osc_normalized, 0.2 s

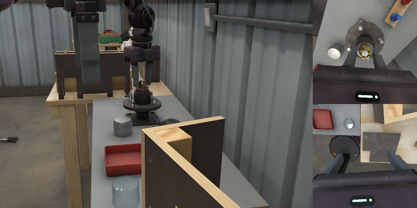R 390 -323 300, 0 0 -100, 14 -99 0, 110. L 538 225 134, 0 0 -100, 89 46 0, 39. Base. Camera 414 -759 382, 16 94 -31, 99 -17 1

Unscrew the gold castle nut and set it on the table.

[0.000, 0.000, 0.000, 0.000, 0.000, 0.000, -1.00, 0.000, -0.002, -0.001, -0.001, 0.000, -0.613, 0.72, 0.000, 0.000, 0.000]
